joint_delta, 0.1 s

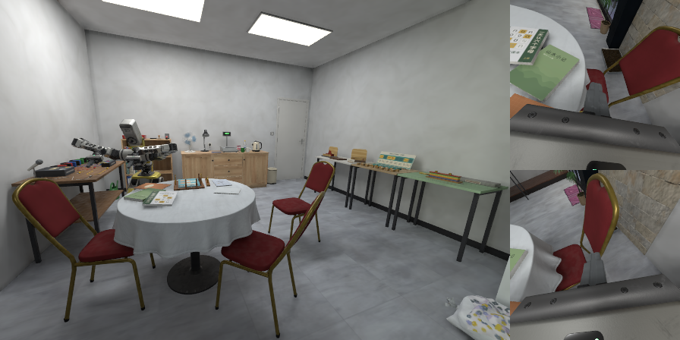R joints 128 47 -115 128 -127 69 91, 503 -161 199, 85 0 -53, 0 -100 0, 0. L joints 120 48 -107 128 -129 74 88, 504 159 198, 85 1 -53, 0 -100 -1, 0. Torso joints 230. Base. Camera 2179 1088 537, -98 7 -20, 7 100 3

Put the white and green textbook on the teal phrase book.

R500499500499500500500501 L500500500500500499500500 B501500503
